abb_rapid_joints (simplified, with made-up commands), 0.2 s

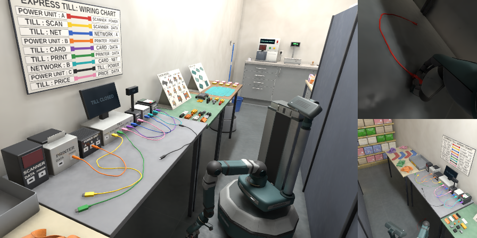R joints 3 75 111 -43 5, 514 -10 -4, 1 5 -100, 99 -13 1, 1, tips 18 34 106, 19 56 108, 6 45 63. Torso joints 22. Base. Camera 1057 1011 1343, -34 -87 -36, -94 34 5
MoveAbsJ [3.5,74.7,111.2,-43.4,4.7], v10, fine, tool0;
g_MoveTo 1.3;
Set_thumb [17.8,34.3,106.0];
Set_index [18.7,56.3,107.8];
Set_middle [6.5,44.9,63.5];
Set_torso [21.8];
Set_base [0.0,0.0,0.0];

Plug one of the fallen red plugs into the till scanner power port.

MoveAbsJ [2.9,74.5,110.7,-42.5,-2.8], v20, fine, tool0;
g_MoveTo 0.0;
Set_thumb [16.8,35.5,105.7];
Set_index [18.8,54.0,106.8];
Set_middle [6.5,44.9,64.6];
